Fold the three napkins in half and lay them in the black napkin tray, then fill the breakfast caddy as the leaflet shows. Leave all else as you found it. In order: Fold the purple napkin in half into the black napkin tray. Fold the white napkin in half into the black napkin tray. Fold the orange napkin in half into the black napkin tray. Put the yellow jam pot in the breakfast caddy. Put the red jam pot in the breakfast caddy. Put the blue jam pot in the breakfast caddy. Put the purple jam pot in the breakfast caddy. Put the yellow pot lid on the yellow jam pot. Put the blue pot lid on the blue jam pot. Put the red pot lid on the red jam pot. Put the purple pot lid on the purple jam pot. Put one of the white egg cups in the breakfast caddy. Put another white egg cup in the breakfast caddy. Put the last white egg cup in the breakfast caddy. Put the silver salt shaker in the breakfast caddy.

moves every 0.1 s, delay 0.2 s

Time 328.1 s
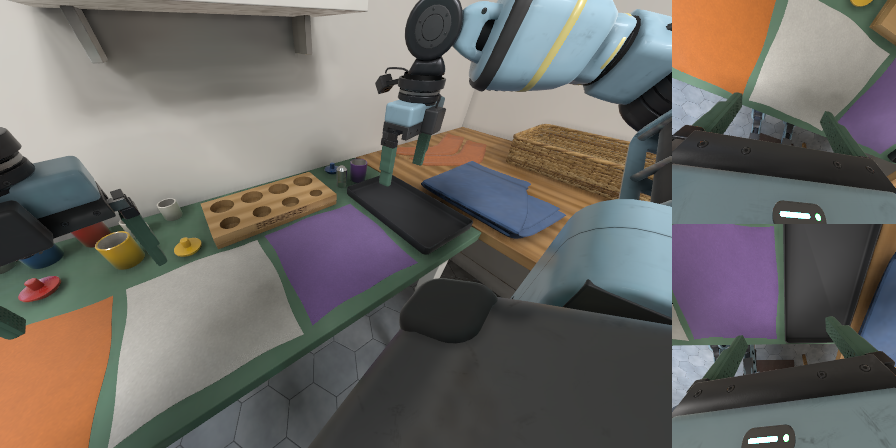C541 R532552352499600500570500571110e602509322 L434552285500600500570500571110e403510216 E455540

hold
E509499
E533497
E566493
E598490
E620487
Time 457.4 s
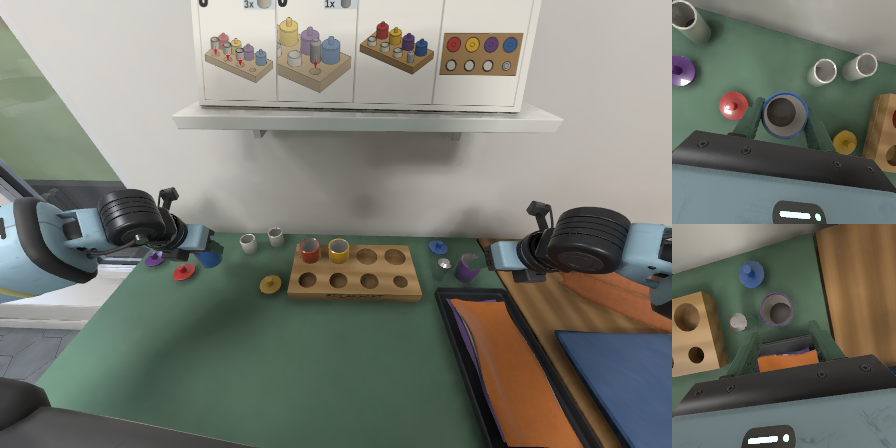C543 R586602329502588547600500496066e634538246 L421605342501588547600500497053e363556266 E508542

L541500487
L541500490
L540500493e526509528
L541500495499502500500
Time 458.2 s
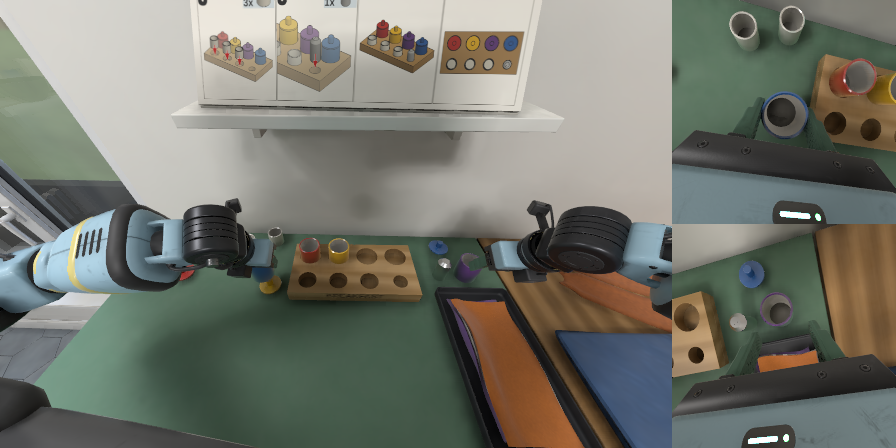C543 R586602329502588547600500496066e634538246 L457604333502588547600500495053e382565287 E508542

L544500498500504500500
L545500497500504500500
L544499498500504500500
L544499498500504500500
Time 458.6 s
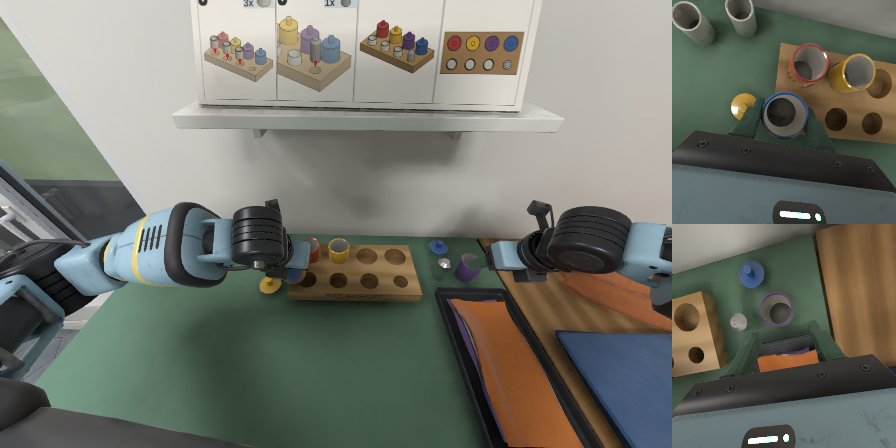C543 R586602329502588547600500496066e634538246 L476604332505588546599500489053e398568297 E508542

L544500498501504500500
L542500498501504500500
L541499498500504499500
L539499498500504499500
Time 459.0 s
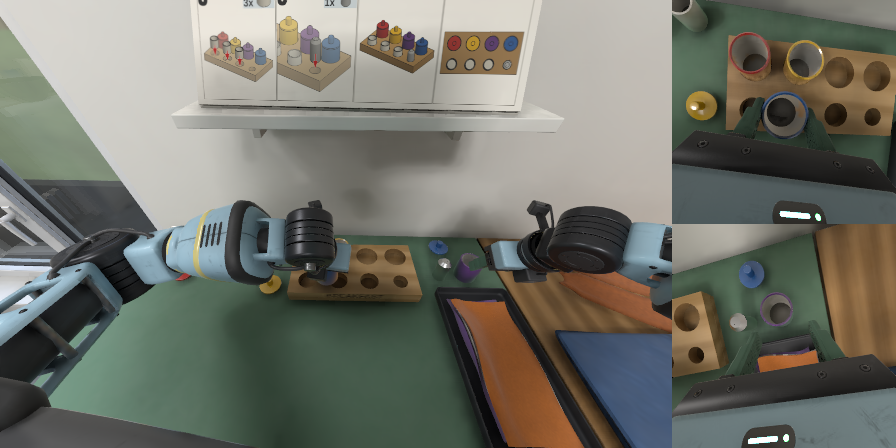C543 R586602329502588547600500496066e634538246 L496604331507588546599500483053e416569303 E508542

L538500499500504500500
L539500501
L539500504
L538500509
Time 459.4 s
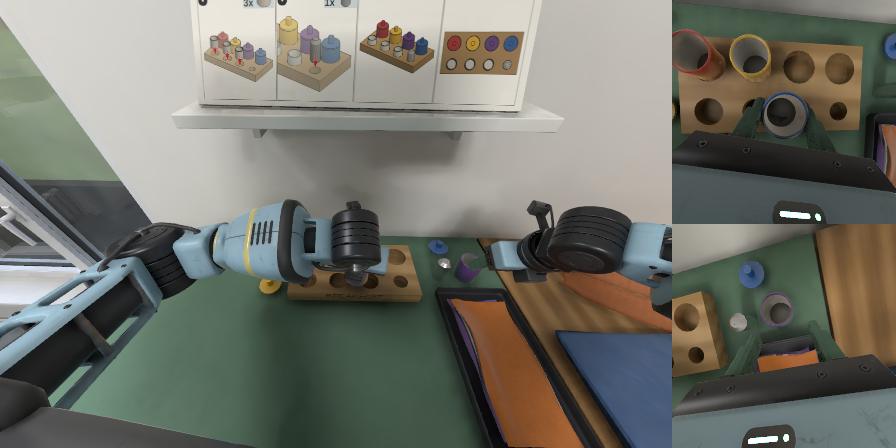C543 R586602329502588547600500496066e634538246 L514604331510588546597500477053e432568306 E508542

L536500513
L530500515
L522500515e522499495
L513501515
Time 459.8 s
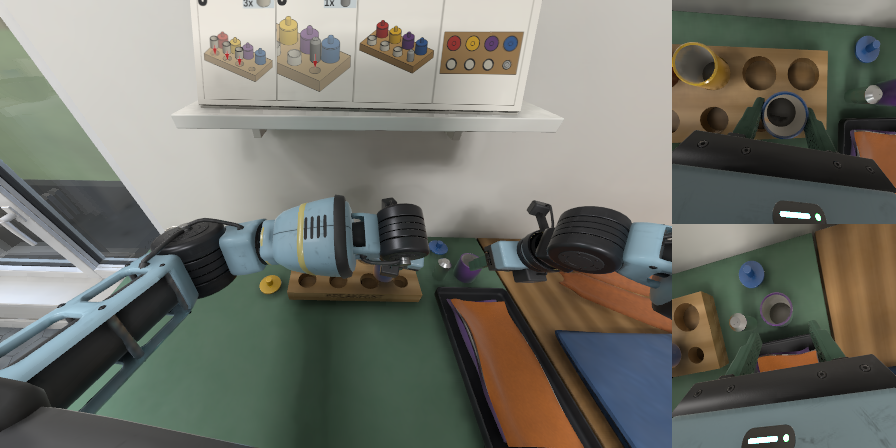C543 R586602329502588547600500496066e634538246 L530605334510589545597501477053e448566305 E508542

L508501516
L505501516
L505501516
L503501517
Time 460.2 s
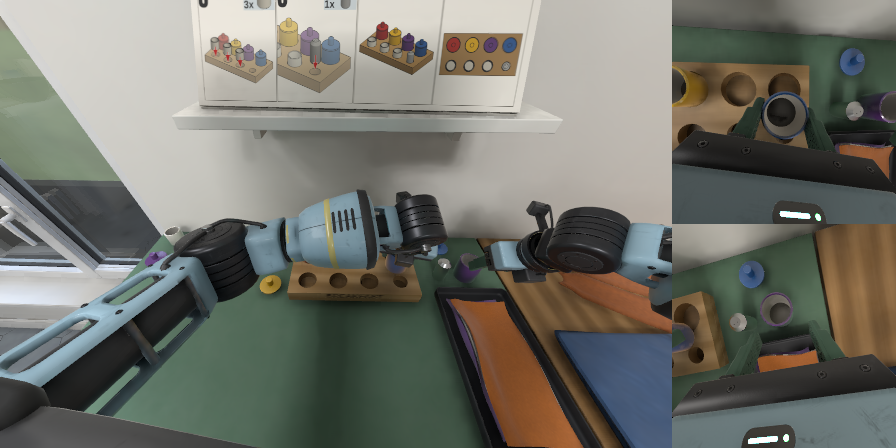C543 R586603329502588547600500496066e634538246 L537606341510588545597500477053e456565304 E508542

L501501517
L500501510
hold
L500500500
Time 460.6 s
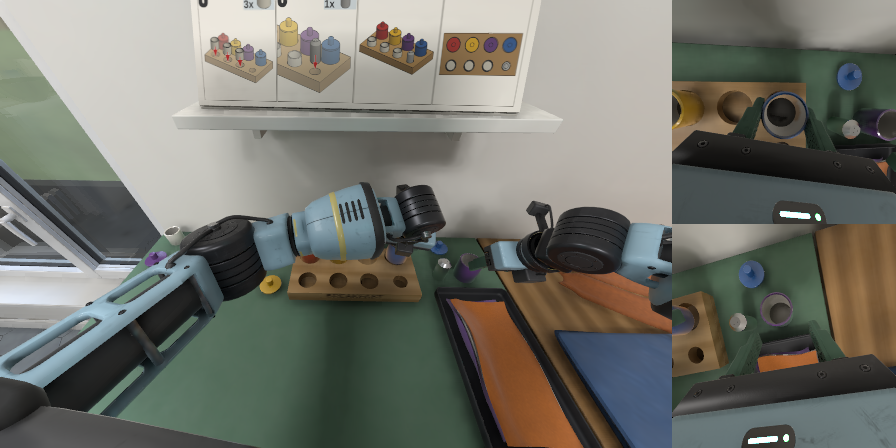C543 R586603329502588547600500496066e634538246 L539606349511588545597500477053e459564304 E508542

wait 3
L500500500
hold
L500501500
L500502500
L500503500
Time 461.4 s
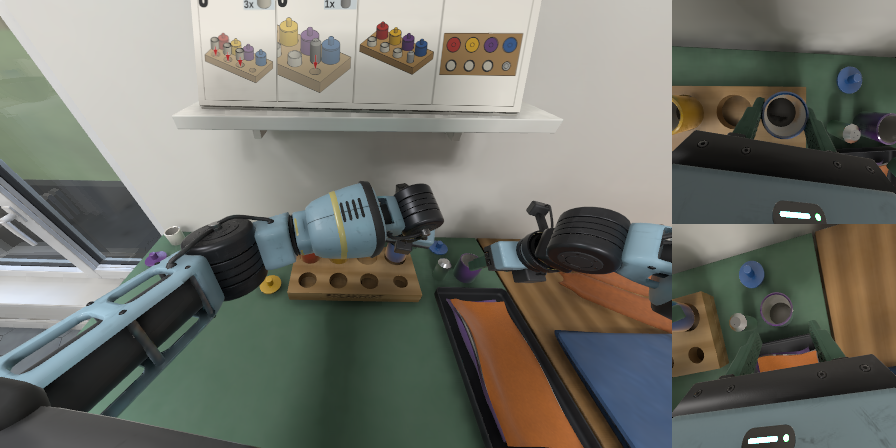C543 R586603329502588547600500496066e634538246 L539606350511588546597500477053e459564304 E508542

L500505500
L500506500
L500507500
L500508500
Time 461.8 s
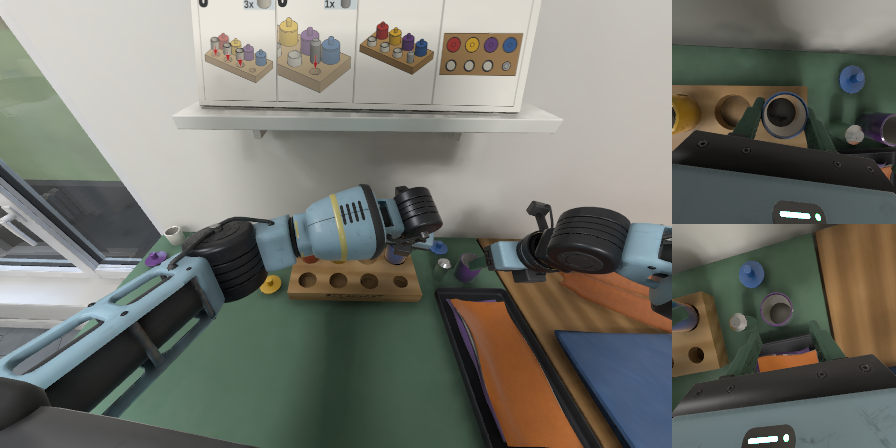C543 R586603329502588547600500496066e634538246 L539608350511588545597500477053e459564303 E508542

L500509500
L500509500
L500506500
hold
